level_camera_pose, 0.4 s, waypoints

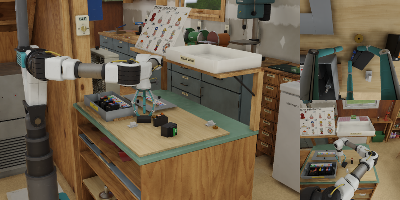R -39 651 1832, 0 100 0, -1 0 -100, 53, tips 0 -33 199, 29 16 199, -29 16 199. Base. Camera 1558, 0 30 95, 100 1 0
R490663708500600500499500400053t500500500i500500500m500500500 B500500500

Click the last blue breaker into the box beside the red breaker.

R490663706500600500498500400045t500507500i495498500
